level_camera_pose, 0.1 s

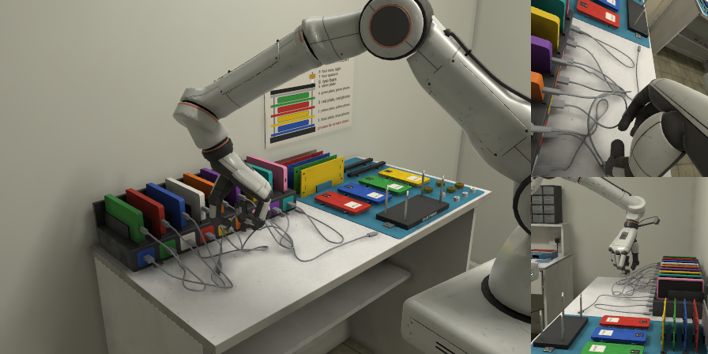R -77 491 1014, -24 97 -6, 94 25 25, 7, tips 24 46 154, 25 88 157, 9 61 105, -14 57 94, -30 55 84. Base. Camera 572, -1 34 94, 100 2 0
R481623503476597494594525525007t500500500i500500500m500500500r500500500l500500500 B500500500

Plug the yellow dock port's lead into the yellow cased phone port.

R477626496486599505597513520007t499499500i500499500
